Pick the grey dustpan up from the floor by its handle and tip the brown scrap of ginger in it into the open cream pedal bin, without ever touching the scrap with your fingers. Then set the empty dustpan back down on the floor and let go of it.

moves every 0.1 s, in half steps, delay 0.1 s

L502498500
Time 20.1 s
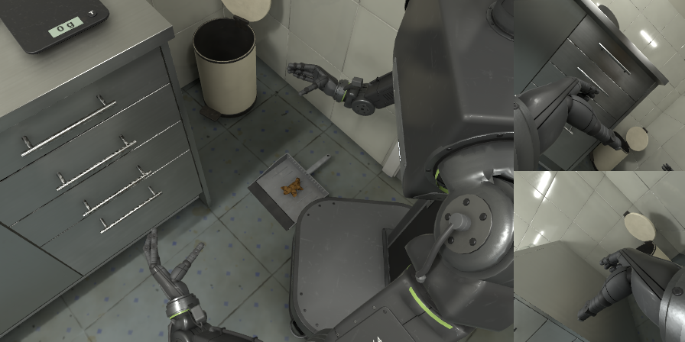C561 R522709434403493475476496597080t513490603i518589604m503590605r489590602l476588586e602654402 L453693312526498597595516475081t513510603i518411604m503411605r489410602l476412586e518652250

R504502502502500498500t500505501i500495501m500495500r500495500l500497502
R510504504506498492500
R520508505511496486500i500494501m500495500r500495500l500497502
R526512507515492479500t500504500i500496500m500495500r500495500l500496502
R532516509519490473500t500506501m500499500
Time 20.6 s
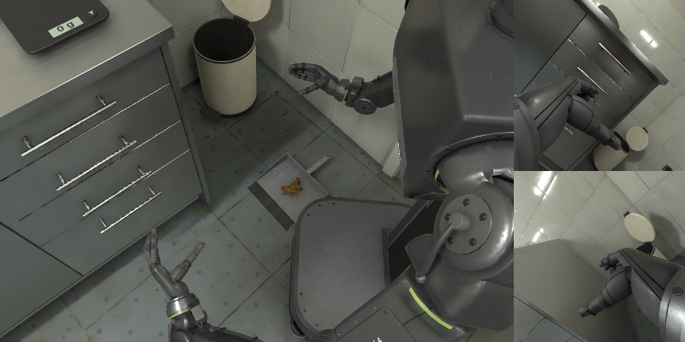C561 R523710435403497474475494597077t513494604i518584605m503585605r490585602l476585587e603653402 L453693312526498597595516475081t513510603i518411604m503411605r489410602l476412586e518652250

R538520511523488469500t500515502i500494501m500497500
R542522512525488465500t500503500i500499500m500499500 L500500500
R544524512527488463500t500497499i500501500m500498500
R542524512529488463500
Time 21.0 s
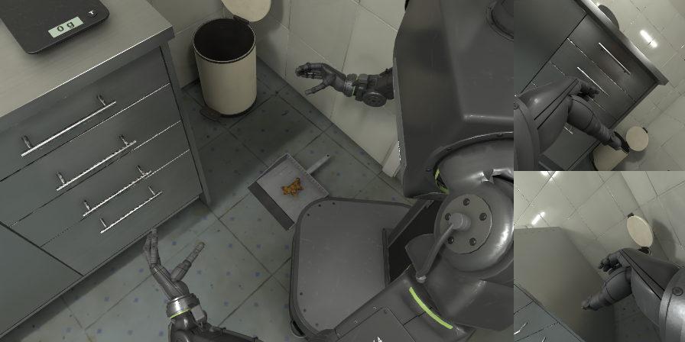C561 R528714437406516470467488594062t513505606i518578606m503582605r490581602l476582589e607649406 L453693312526498597595516475081t513510603i518411604m503411605r489410602l476412586e518652250

R542524510529488463500
R542524510529488463500
R544524512527488461500
R542524510527488461500
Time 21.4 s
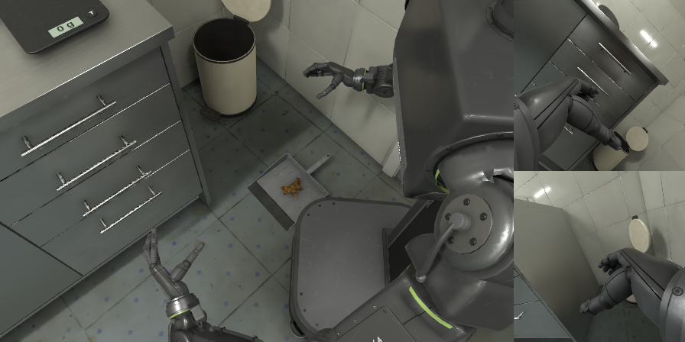C561 R536719439414540468458481589070t513498604i518581606m503581605r490581602l476582589e611645408 L453693312526498597595516475081t513510603i518411604m503411605r489410602l476412586e518652250

R542524510527488461500
R540526511527488463500
R540526511527488463500
R538524511527488465500
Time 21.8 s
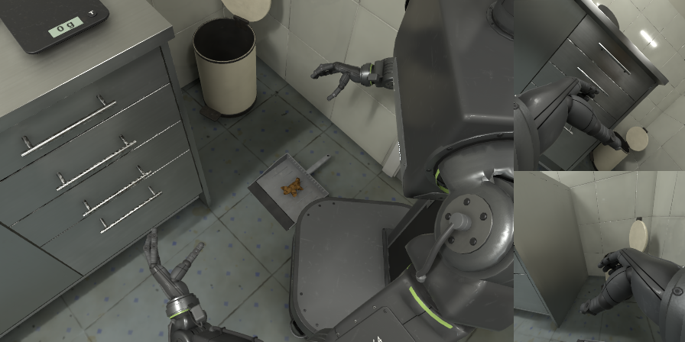C561 R543724441428562471447478582070t513498604i518581606m503581605r490581602l476582589e615641410 L453693312526498597595516475081t513510603i518411604m503411605r489410602l476412586e518652250

R536522509525490467500
R532520507521490471500
R526518505517492475500
R522514505515492479500
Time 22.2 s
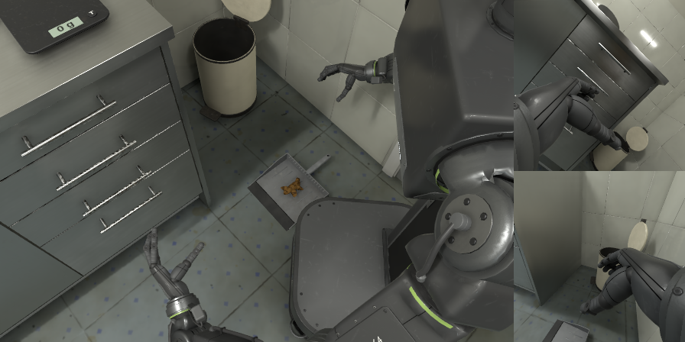C561 R549728442443579477438477575070t513498604i518581606m503581605r490581602l476582589e617638410 L453693312526498597595516475081t513510603i518411604m503411605r489410602l476412586e518652250

R518510503513494483500
R514506503510496488500
hold
hold
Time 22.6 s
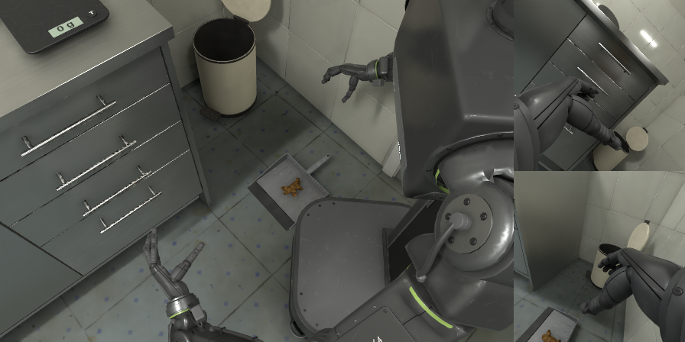C561 R553731443452586481433478571070t513498604i518581606m503581605r490581602l476582589e618637409 L453693312526498597595516475081t513510603i518411604m503411605r489410602l476412586e518652250

R500500500
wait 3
R500504498 L500502498
R500510498e500510498 L500508498e500510500
R500518500e502520498 L502518500e500520498
